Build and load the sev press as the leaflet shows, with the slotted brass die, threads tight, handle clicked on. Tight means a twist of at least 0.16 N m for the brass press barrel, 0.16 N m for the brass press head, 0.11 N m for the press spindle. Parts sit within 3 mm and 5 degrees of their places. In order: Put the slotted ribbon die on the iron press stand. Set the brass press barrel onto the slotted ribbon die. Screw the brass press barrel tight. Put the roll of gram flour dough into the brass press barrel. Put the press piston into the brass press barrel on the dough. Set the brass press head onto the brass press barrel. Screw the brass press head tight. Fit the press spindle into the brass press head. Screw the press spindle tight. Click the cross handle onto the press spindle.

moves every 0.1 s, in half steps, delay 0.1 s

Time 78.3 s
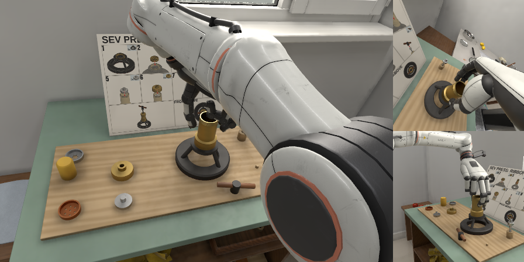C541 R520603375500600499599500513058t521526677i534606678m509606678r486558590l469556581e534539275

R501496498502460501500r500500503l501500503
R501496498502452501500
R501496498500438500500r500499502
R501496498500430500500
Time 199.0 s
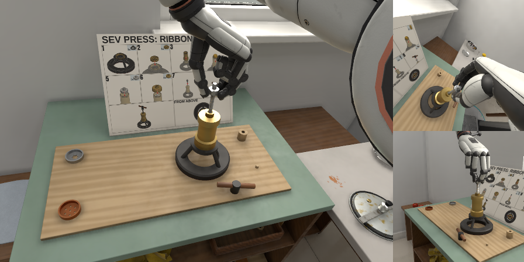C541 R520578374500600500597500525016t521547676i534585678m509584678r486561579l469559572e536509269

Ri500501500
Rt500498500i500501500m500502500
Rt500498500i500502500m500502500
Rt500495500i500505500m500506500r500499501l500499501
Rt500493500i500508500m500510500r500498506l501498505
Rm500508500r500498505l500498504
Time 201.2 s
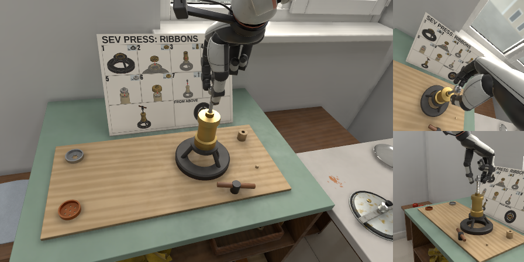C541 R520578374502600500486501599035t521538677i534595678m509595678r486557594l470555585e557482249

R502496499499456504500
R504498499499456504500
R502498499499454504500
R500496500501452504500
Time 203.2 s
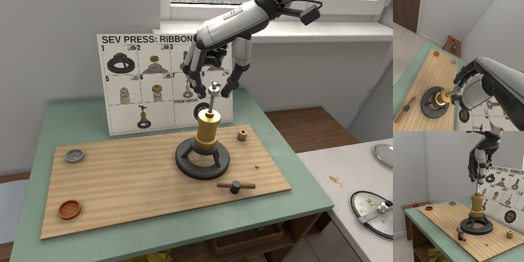C541 R520578375500600500400500500032t521539677i534593678m509593678r486557594l470555585e564509277

Rt500504500i500495500m500494500
Ri500495500m500494500
Rt500499500i500495500m500494500
Ri500494500m500499500
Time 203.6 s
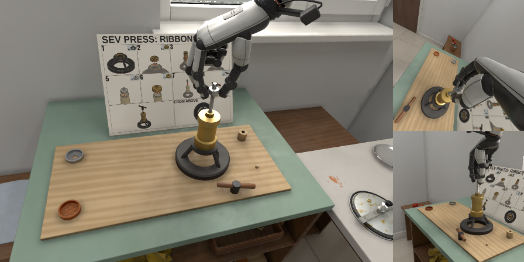C541 R520578375500600500400500500021t522544677i534586678m509585678r486557594l470555585e564509277

Ri500494500m500500499
Rt500502500i500499500m500497499
Rt500509498i499497498m500494498r500501498l500500498
Rt501514497i498495497m500492497r500500496l501500496
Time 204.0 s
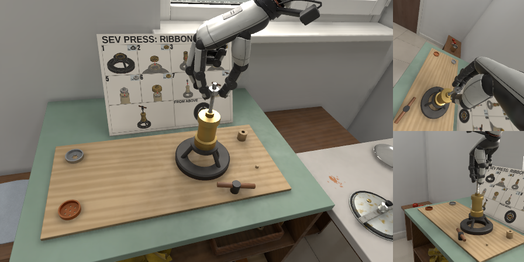C541 R520578375500600500400500500020t522542677i534582679m509584678r486557594l470555585e564509277

R502498499500502500500t501514496i498493497r500500496
R502498499500522500500m499492497r500500496l501501496
R502498499500548500500r500500496l501501496
R501498498502562499500t500514496i499492497m499491496r500500496
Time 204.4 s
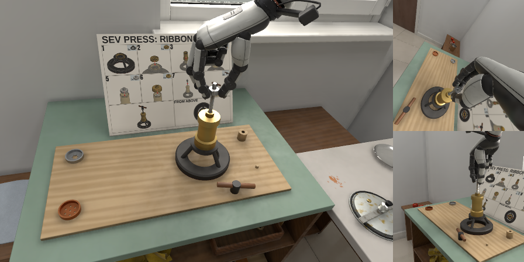C541 R520578375500600499400500506017t522545676i534582678m509583678r486557589l470556580e564507276

R499496498502568499500t501516496i499491497m500490496r500501496l500501497
R501496498502572499500t501518495i498491497r499501496l500501497
R501496498504570499500m500490496r499501496l500501497
R501496498503562497500r499501496l500501497
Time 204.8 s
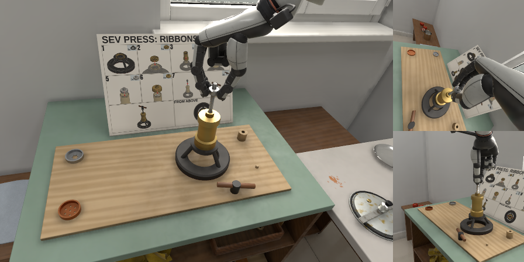C541 R520578375499600498416500554016t521545676i534582678m509582678r486558584l470557576e564492263

R501496498503554497500
R501498498503550497500m499489495r500502498l500501498
R501498498501548498500
R501498498501544498500
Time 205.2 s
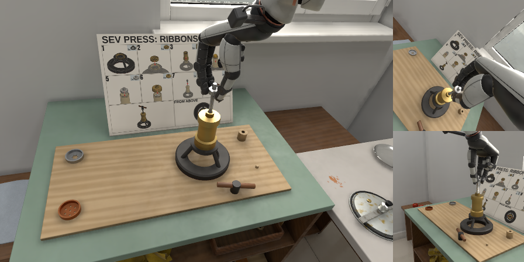C541 R520578375499600499446500584016t521545676i534582678m509583678r486559581l469559573e561485253

R501498498501542498500r499502499
R501498498501544498500
R501498498501544498500
R501498498501546496500
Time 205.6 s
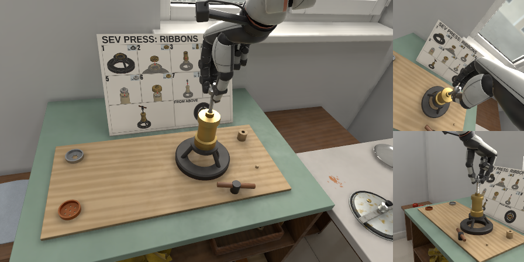C541 R520578375499600499477500597016t521545676i534582678m508582678r486561580l469559572e559483249

R501498498501548496500
R501498498501548496500
R501496498501552498500
R501496498499566498500
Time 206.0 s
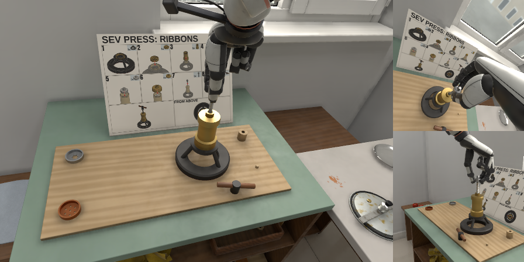C541 R520579375499600500512500599016t521545676i534582678m508582678r485561580l469559572e555483249

R501496498499578496500
R499498498499582496500
R499496498499580496500
R499496498499576496500
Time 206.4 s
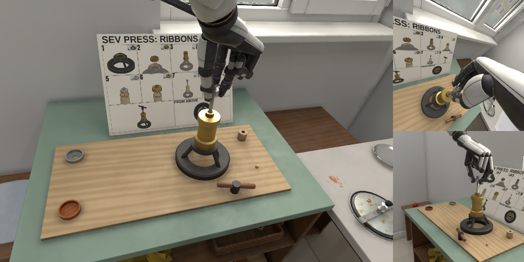C541 R520579375498600501562500578016t521545676i534582678m508582678r485561580l469559572e547489254

R499496498497568497500
R499496498497564497500
R499496496498550499500
R499496496498524501500
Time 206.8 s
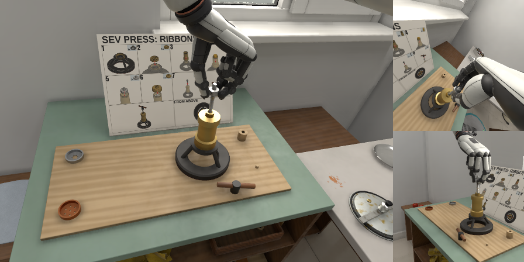C541 R520579375500600501594500535016t521545676i534582678m508582678r485561580l469559572e538504266

hold
hold
Rt502516496i499493498
Rt501508498i499496499m500494498
